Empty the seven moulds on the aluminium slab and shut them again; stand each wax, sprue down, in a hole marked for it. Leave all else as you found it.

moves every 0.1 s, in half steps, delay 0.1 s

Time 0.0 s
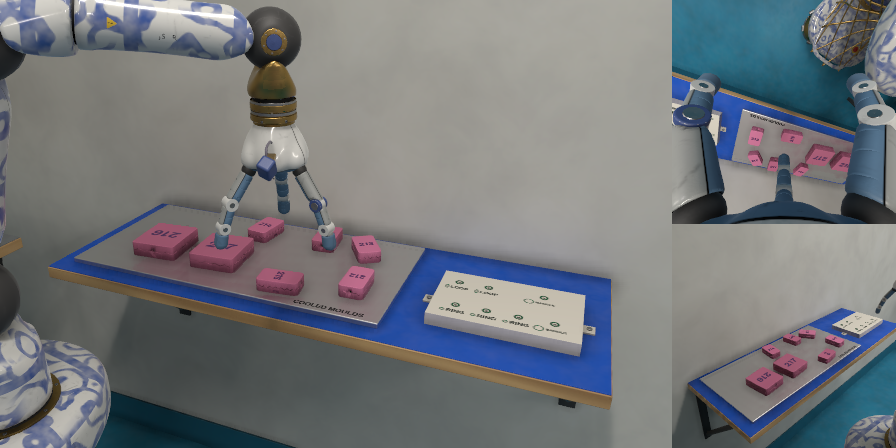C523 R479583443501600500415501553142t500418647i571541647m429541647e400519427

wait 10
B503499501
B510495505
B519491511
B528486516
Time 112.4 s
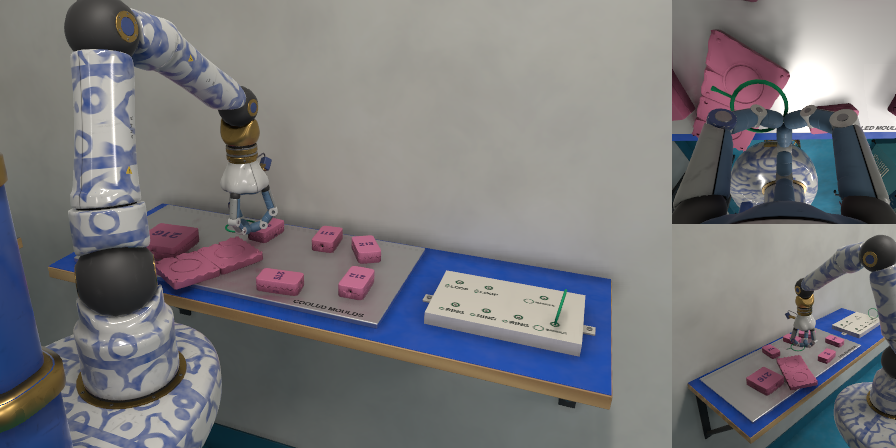C523 R460621529503600498562497422002t500490633i507505633m493505633e420521469

R619466464483490474500
R624474464482488471500
R624480464480488471500
R624484466478490470500
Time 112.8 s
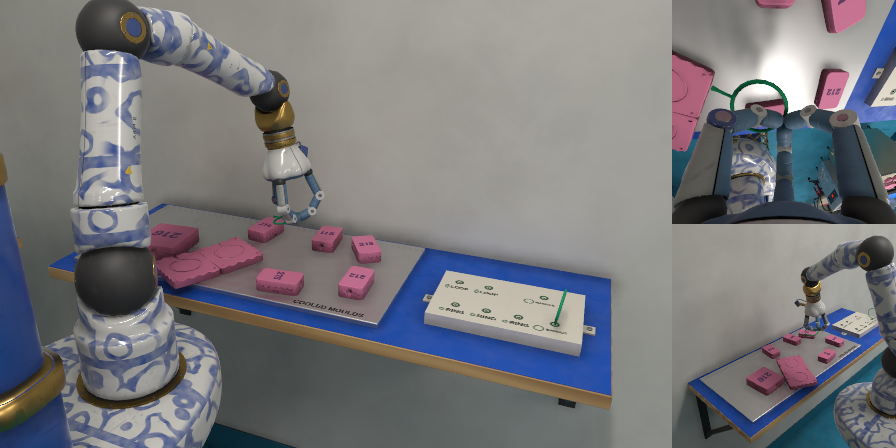C523 R486614521522597488565477427002t500490633i507505633m493505633e423522472

R626486466478490470500
R624488466478488470500
R625492464478488470500
R625496464477488468500
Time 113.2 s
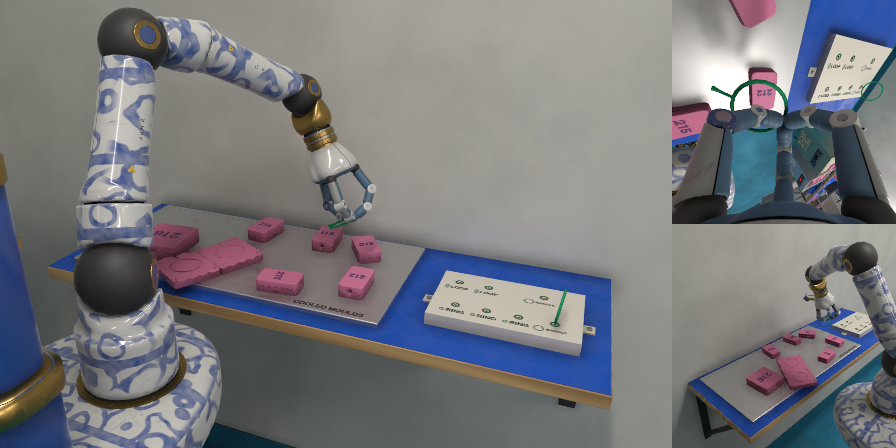C523 R513610514542587476563453438002t500490633i507505633m493505633e427527483

R626498466476488471500
R626498466476490471500
R626502466476490471500
R625506464476490471500
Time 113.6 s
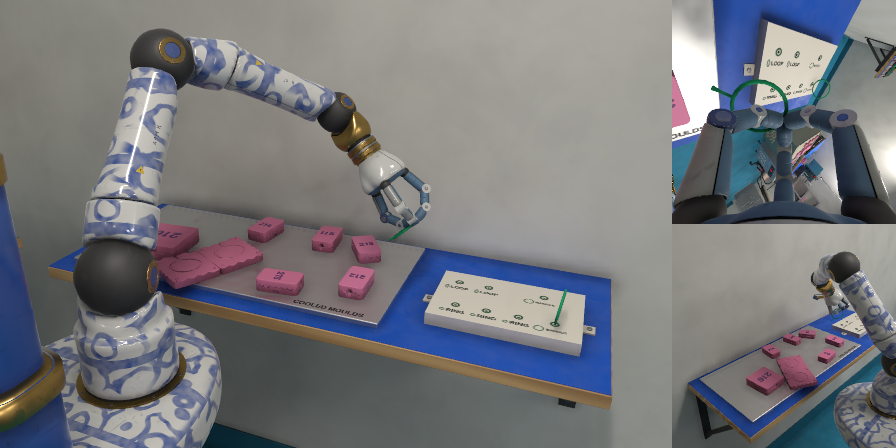C523 R541609505561571465554431453002t500490633i507505633m493505633e434537495

R627508463474490472500
R628512465475492473500
R626516466477492475500
R624524464478492476500
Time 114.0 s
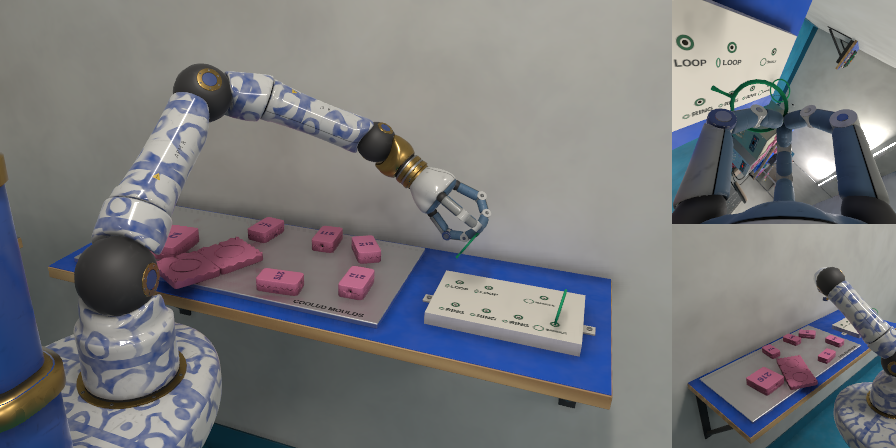C523 R565609498573553458543416468002t500490633i507505633m493505633e447552506

R615530465479494480500
R594538472486496486500
R567542480494496491500
R535530491
